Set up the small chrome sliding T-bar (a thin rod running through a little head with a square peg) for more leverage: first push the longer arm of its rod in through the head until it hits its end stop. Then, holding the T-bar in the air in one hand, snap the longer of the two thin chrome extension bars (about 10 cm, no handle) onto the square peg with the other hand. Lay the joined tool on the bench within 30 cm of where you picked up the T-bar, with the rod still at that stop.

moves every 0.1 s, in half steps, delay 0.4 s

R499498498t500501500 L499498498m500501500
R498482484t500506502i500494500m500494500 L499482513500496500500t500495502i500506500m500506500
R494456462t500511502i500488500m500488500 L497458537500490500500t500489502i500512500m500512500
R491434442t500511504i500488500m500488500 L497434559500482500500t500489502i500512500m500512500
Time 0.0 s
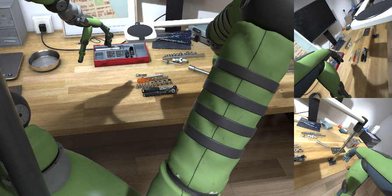C542 R564654449500600500561500580118t515472641i523610644m506610644e548546347 L455644475500600500440500420118t515527641i523390644m506390644e387534397

R488422430t500512501i500488500m500488500 L497420572500480500500t500492503i500512500m500512500
R490418427t500509499i500488500m500488500 L499416577500478500500t500491500i500505500m500505500
R490418427t500505498i500488500m500488500 L498416580502478499500i500505500m500505500
R490418427t500505500i500488500m500488500 L498414580502478499500t500496498i500503500m500503500
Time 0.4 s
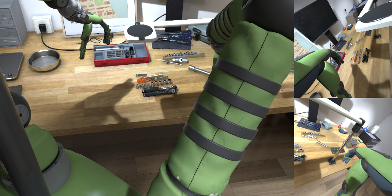C542 R564651446500600500561500580105t515481643i523601644m506601644e548545345 L455641479500600500442500419105t515519643i523399644m506399644e387534397

R487418426t500506501i500488500m500488500 L496414579502478499500
R487418426i500488500m500488500 L496414579500478500500
R487418426t500507499i500488500m500488500 L496416579502478499500t500497501i500503500m500502500
R490434440t500507501i500488500m500488500 L498432563503482501500t500489504i499510499m500505499
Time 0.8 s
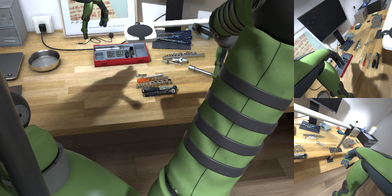C542 R562638435500600500561500580080t515491644i523586644m506586644e546539330 L455628491500600500452500412086t515509644i523408644m506408644e388534399

R494458462t500510502i500490500m500489500 L498456539t500501499i500501500m500501500
Rt500512502i500495500m500495500 Lt500493501i500504500m500502500
Rt500511501i500497500m500497500 L500492504500498500500t500504497i501494500m500497500
Rt500511500
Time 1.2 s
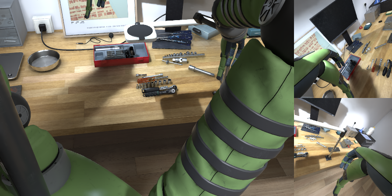C542 R560625424500600500561500580057t515498645i523570644m506570644e543535315 L454615504500600500463500407083t515509645i523411644m506410644e390535404

Rt500511500 Li500495500
Rt500506501i499495499m500497499
Rt500520501i498487495m500493497
Rt500504500i500499499m500499499 L499498496
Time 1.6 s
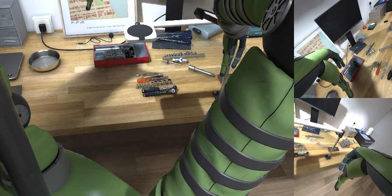C542 R560622421500600500561500580036t515511647i523562644m506562644e541534309 L454611508500600500466500406080t515506644i523413644m506411643e392535407

R500496496t500497499i501506502m500503501 L498496494
hold
hold
Ri500501500
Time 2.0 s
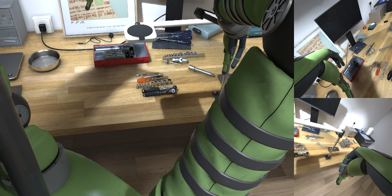C542 R560622421500600500561500580011t515529648i522553641m506557642e541534309 L454611508500600500466500406085t515509643i523410644m506410643e392535407

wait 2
R499500498
R499504498 L499502498
R499512498e500512500 L499510498e501512502
R499520496e500524500 L499520498e501524502
R499530496e499536498 L499530498e500536500
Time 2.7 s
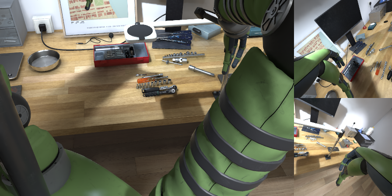C542 R560622420500600500561500580026t515521647i523561644m506561643e541534309 L454611507500600500466500406085t515509643i523410644m506410643e391535406

R499538498e500544500 L499540498e500544500
R499550498e501550502 L499548498e500550500
R499560498e501554504 L499558498e501554502
R499566498e501556504 L499564498e501556504
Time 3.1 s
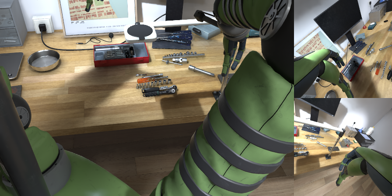C542 R560625420500600500561500580026t515521647i523561644m506561643e541537309 L454614508500600500466500406085t515509643i523410644m506410643e391538406

R499564498e501558504 L499564496e501556502
R499560498e501558502 L499560496e501558502
R499558498e500558500 L499558496e500558500
R501558497e500558500 L499558498e501558502
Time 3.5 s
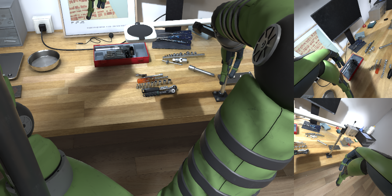C542 R560634420500600500561500580026t515521647i523561644m506561643e541545309 L454623508500600500466500406085t515509643i523410644m506410643e392546407

R499554498e500558500 L501554497e501558502
R499554498e502558499 L501554497e501558502
R499554496e500558500 L499556498e500558500
R500554496e500558500 L499554498e500558500
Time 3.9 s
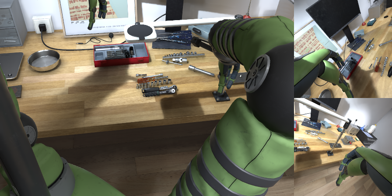C542 R560644421500600500561500580026t515521647i523561644m506561643e541554309 L454633508500600500466500406085t515509643i523410644m506410643e392555407

R499556498e500558500 L499556498e500558500
R499556498e500558500 L500554496e500558500
R499558498e501558502 L499556496e500558500
R499556498e500558500 L499556498e500558500
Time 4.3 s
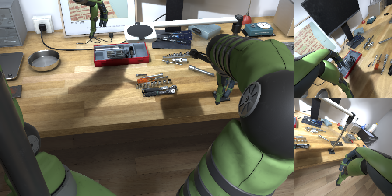C542 R560652420500600500561500580026t515521647i523561644m506561643e541561309 L454641508500600500466500406085t515509643i523410644m506410643e392562407

R499558498e500558500 L499558498e501558502
R499556498e500558500 L499556498e501558502
R501556497e500558500 L501556497e500558500
R501554497e500558500 L499552498e500558500
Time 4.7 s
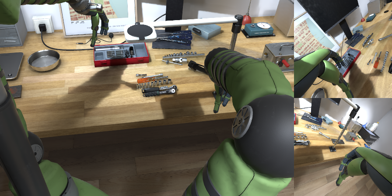C542 R560661420500600500561500580026t515521647i523561644m506561643e541570309 L454650507500600500466500406085t515509643i523410644m506410643e392571407

R499554498e500558500 L499554498e500558500
R499556498e500558500 L499554498e500558500
R499556498e500558500 L499556498e500558500
R499556498e500558500 L499556498e500558500
